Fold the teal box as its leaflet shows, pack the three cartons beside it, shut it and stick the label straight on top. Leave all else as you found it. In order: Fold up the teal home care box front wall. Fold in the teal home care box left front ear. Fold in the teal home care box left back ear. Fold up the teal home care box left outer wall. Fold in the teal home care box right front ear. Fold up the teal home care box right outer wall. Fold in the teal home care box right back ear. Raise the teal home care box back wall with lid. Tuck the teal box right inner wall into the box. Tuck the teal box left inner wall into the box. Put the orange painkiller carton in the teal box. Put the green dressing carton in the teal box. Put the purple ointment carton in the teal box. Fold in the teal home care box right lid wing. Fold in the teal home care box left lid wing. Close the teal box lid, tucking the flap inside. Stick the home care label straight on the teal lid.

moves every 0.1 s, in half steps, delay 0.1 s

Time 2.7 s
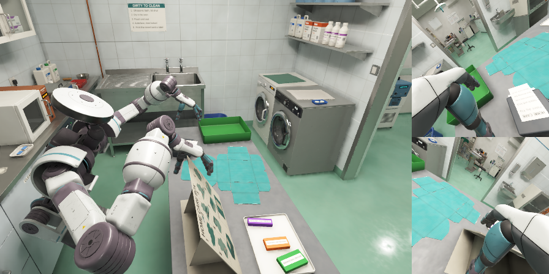C529 R490659454500600500600500505119t521487652i530630654m506630654e438641345 L477661594500600500400500494119t522514652i530370654m506370654e378669657

hold
R500498500 L500496500
R500490500e505506504 L500490500e502496499
R498480499e510508507 L498482499e501488498
R498474499e508500509 L498474499e501480498
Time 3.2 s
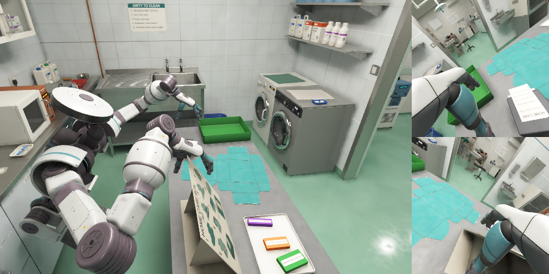C529 R490656454500600500600500505119t521487652i530630654m506630654e439641346 L476659594500600500400500494119t522514652i530370654m506370654e378668657

R500468500e506490508 L500466500e503474497
R500458500e505482510 L500458500e503466497
R500452500e505476510 L500452500e503462497
R500446500e505472510 L500448500e510464495
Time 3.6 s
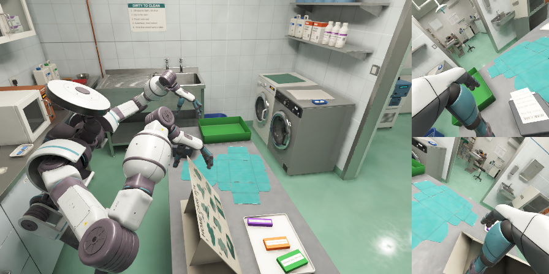C529 R490647454500600500600500505119t521487652i530630654m506630654e440638348 L476650594501600500400501494119t522514652i530370654m506370654e379661656

R500444500e505468510 L500444500501500498500e512464493
R500448500501500498500e503468509 L500446500e510462495
R500458500e502472507 L500456500e505464497
R500468500e500476506 L500468500e501470498
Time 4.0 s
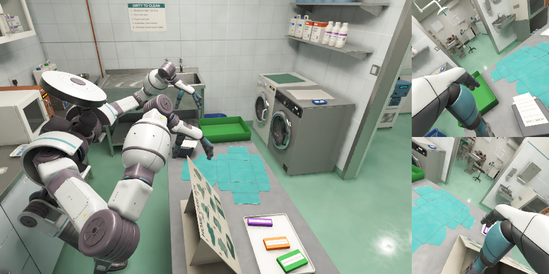C529 R490636454501600500600499505119t521487652i530630654m506630654e441631350 L476638594501600500400501494119t522514652i530370654m506370654e381653655

R500468500e500474506 L500468500e501470498
R500466500e501472504 L500468500e499470498
R500462500e500470506 L500462500e503468497
R500460500e500468506 L500460500e503464497
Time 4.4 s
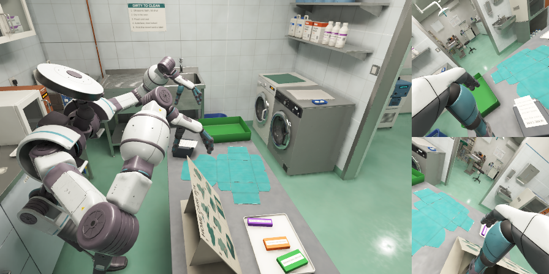C529 R490628454501600500600499505119t521487652i530630654m506630654e441625351 L476631594501600500400501494119t522514652i530370654m506370654e382646654

R500460500e500468506 L500460500e501464496
R498456499e500466506 L500456500e501462496
R498458499e496464505 L500456500e499458498
R500458500e496462505 L498456499e497458497
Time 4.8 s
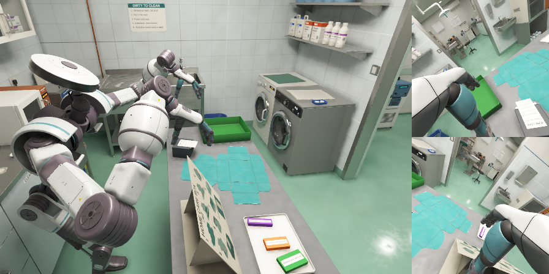C529 R489619454501600500600499505119t521487652i530630654m506630654e440618352 L476621594501600500400501494119t522514652i530370654m506370654e382637653

R500454500e496460505 L498454499e497456497
R500452500e494458505 L500454500e496454499
R500456500499500498500e493460504 L500458500501500498500e494458498
R498458499e493462504 L500458500e492458498
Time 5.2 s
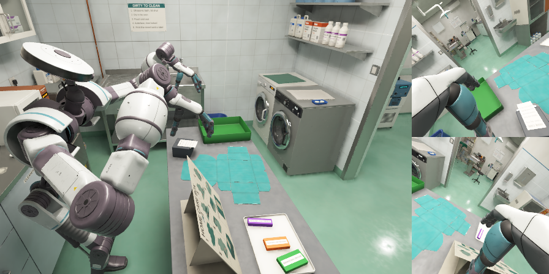C529 R489610454501600500600499505119t521487652i530630654m506630654e440611353 L476612594501600500400501494119t522514652i530370654m506370654e382630653

R498456501e491460503 L498456499e493456496
R498456501e489458503 L498454499e493454496
R500452500e486456504 L500452500e493452496
R500454500e484458504 L500456500e491452495
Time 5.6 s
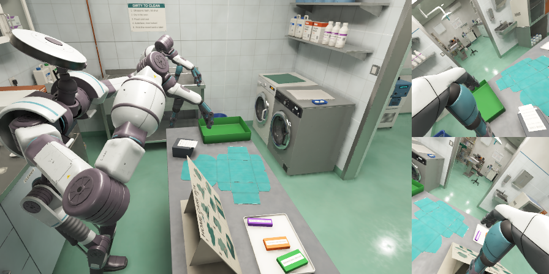C529 R489600454502600500600498505119t521487652i530630654m506630654e438602354 L476602594502600500400502494119t522514652i530370654m506370654e380620652

R500454500e484458505 L498456499e491454495
R500460500e482462505 L498458499e492456493
R500464500e480464504 L500462500e490458493
R500468500e477466506 L502468501e488462492
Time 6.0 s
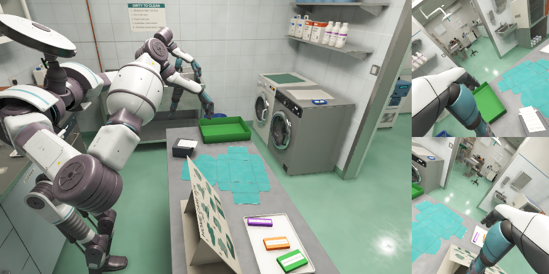C529 R489590454502600500600498505119t521487652i530630654m506630654e434593355 L476593594502600500400502494119t522514652i530370654m506370654e379610651

R500474500e475472505 L502476501e486466490
R502484501501500502500e475480505 L502484501499500502500e486472490
R504496501e487496509 L504494501e494486492
R506508500499500502500e498512508 L504504499499500502500
